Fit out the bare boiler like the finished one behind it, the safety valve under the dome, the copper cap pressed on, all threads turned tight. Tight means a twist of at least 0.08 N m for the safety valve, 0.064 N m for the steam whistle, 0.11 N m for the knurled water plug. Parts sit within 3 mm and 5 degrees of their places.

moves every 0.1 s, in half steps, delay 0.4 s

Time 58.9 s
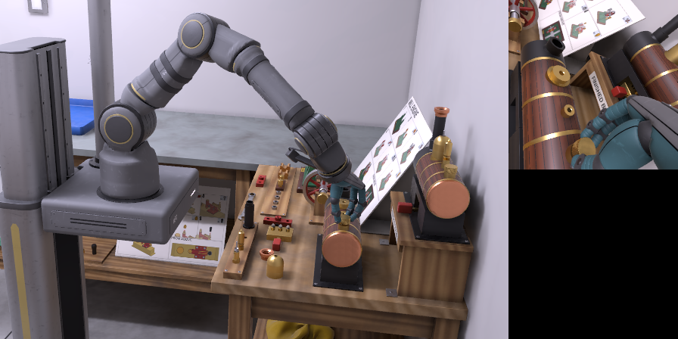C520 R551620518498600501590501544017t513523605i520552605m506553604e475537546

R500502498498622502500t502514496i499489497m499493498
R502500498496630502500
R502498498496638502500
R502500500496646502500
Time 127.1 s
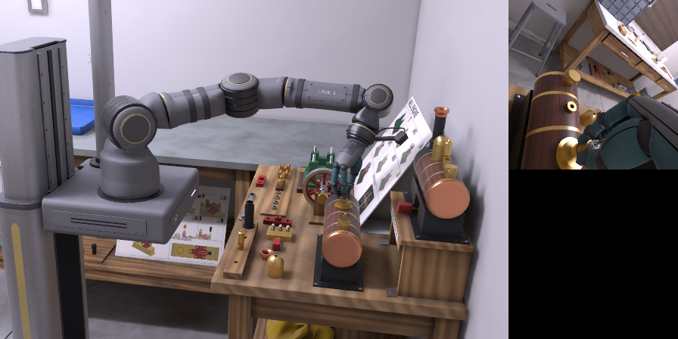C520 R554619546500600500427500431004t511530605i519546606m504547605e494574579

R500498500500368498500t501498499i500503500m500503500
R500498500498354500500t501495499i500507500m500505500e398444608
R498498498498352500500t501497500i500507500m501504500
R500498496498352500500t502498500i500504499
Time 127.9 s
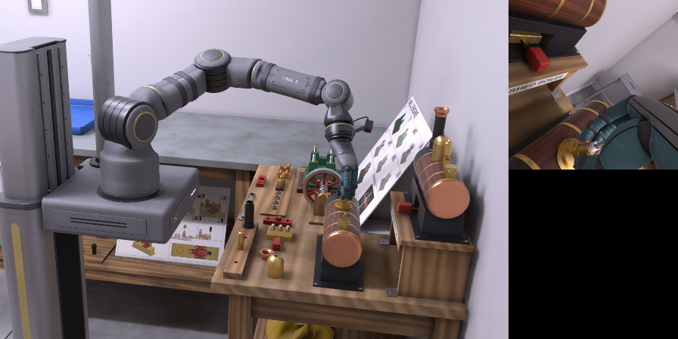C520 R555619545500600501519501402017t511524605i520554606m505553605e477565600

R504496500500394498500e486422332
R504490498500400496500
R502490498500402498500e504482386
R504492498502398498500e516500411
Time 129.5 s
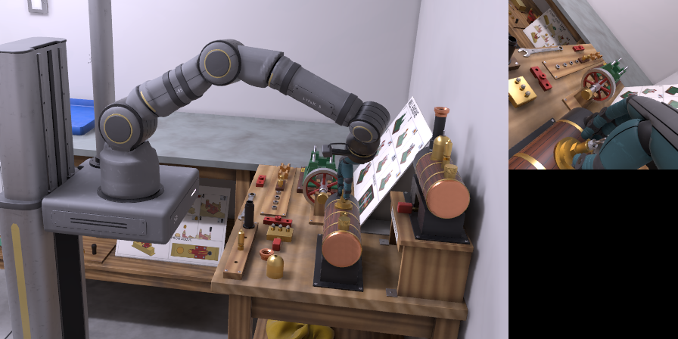C520 R555619546500600500496500600017t513525604i520554605m505554605e487549543

R500500500500504500500t500505500i500497500m500495500
R500500500500506500500m500495500
R500498500500506500500t500504500i500497500m500495500
R500498500502506500500t500499500i500497501m500495500
R500498500502506500500t500499500i500497501m500495500
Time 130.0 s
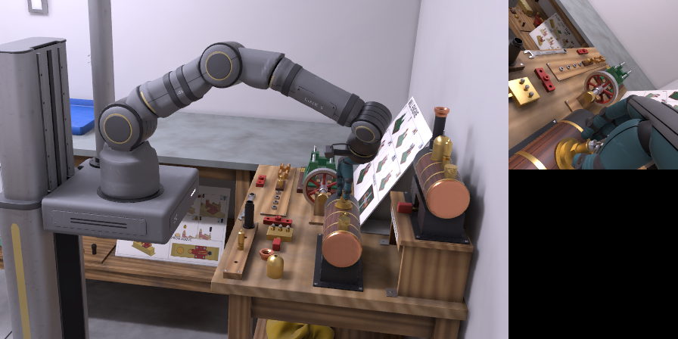C520 R554619546500600500494500600016t513525604i520553605m505553605e487551543

R500500500500506500500i500495500m500500499
R500500498500514500500i500493499
R500500498500554500500t500503499i500496499m500498499e472458515
R500500498500600500500t501509497m500495498
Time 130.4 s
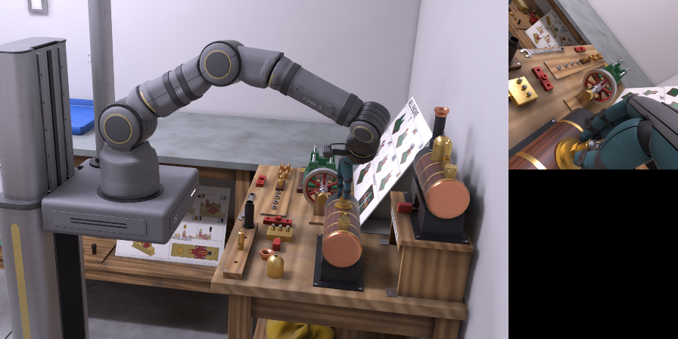C520 R554619546500600500498500600009t513528605i520550605m505547606e487550543

R500498498498634500500t501512496i499496498m500493498
R500498498500644500500t502513496
R500500498500644500500t502514495i498495497m499491496
R498500498500642500500t502516495i498494497m499490495
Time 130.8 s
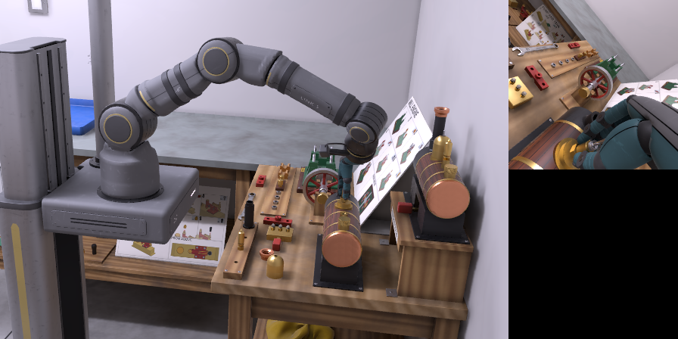C520 R555619546500600500509500600007t513527605i520546606m505547605e485547544

R498500498500628502500t503518494m499490495
R498502500500614502500i498493497m499489494
R498504500500602500500i498492497e491508608
R500504500500598500500
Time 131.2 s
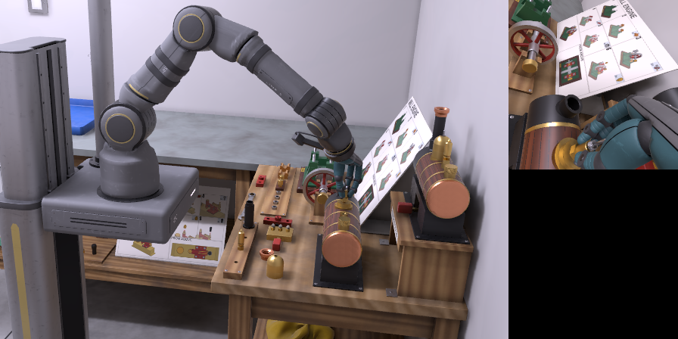C520 R555619546500600500580500559006t512528604i520545605m505546606e472533551

R500502500498598500500
R502500500498602502500
R502498500498616502500
R502498500498632500500t499516494
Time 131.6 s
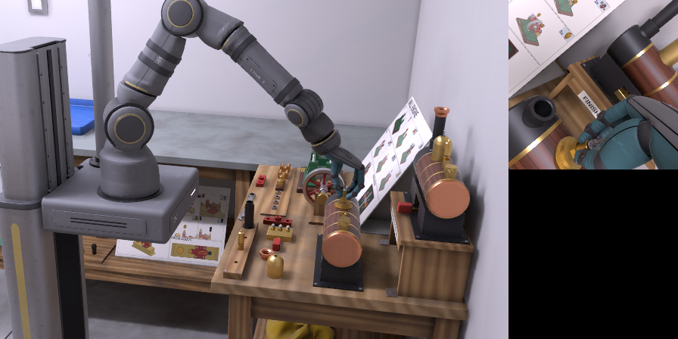C520 R554619545499600501599501489005t514529604i520547605m504546605e465529563

R502498500498642500500
R502498500496646502500
R502498500498646502500
R502500500498648502500
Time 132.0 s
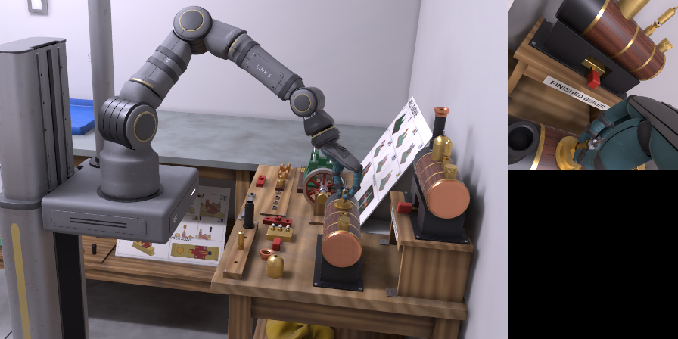C520 R554619545499600501574501433005t514529604i520547605m504546605e468543592

R500500500500646502500
R500500500500634502500t504516494m500487493
R500500500500592502500
R498500500
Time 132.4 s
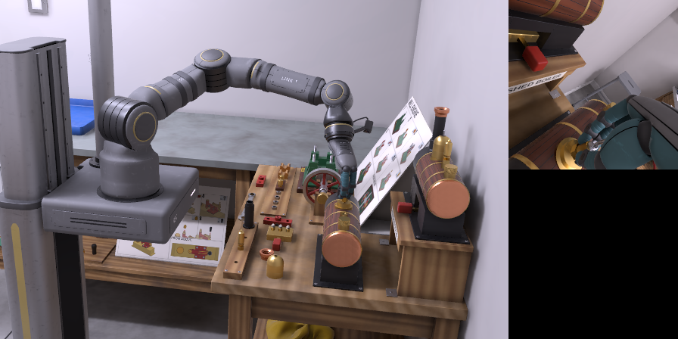C520 R554619545500600501495501400005t511529604i519546605m504546606e480567599

hold
hold
R498498500t500510496i499496498m504492495
Rt499508498i500497499m503494497
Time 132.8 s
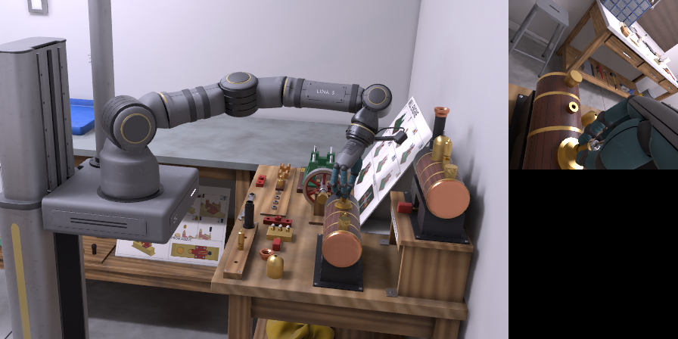C520 R555619545501600500425500434003t512530604i519545605m501545605e495575578

R500498498500502500500t499502500i500498500m500498499
R502500496500492500500t499500500i499499500m497499499
R502500498500450500500t499499499i499501499m497500499e471494567
R500500500500400500500t500499499i499502499m498501499
